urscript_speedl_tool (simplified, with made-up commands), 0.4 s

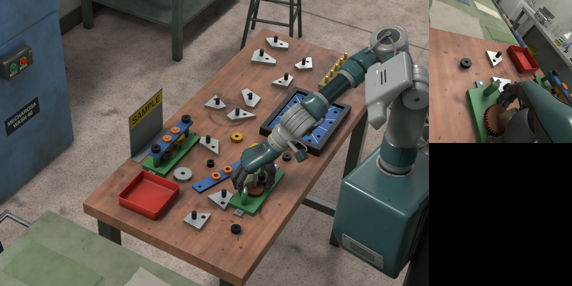R 149 1317 1368, 1 100 -1, -98 1 -20, 58, tips 15 10 124, 24 83 125, 6 83 125, -10 40 66, -22 39 60. Base. Camera 1347, 2 65 76, 100 -3 0

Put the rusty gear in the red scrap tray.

speedl(in_tool([-0.001, 0.001, 0.000, 0.00, 0.00, 0.00]), a=5)
rq_move(179)
set_thumb([0.003, 0.041, -0.005])
set_index([-0.002, -0.025, -0.002])
set_middle([0.000, -0.025, -0.004])
set_ring([0.000, 0.000, -0.003])
set_little([0.000, 0.000, 0.000])
set_base([0.000, 0.000, 0.000])
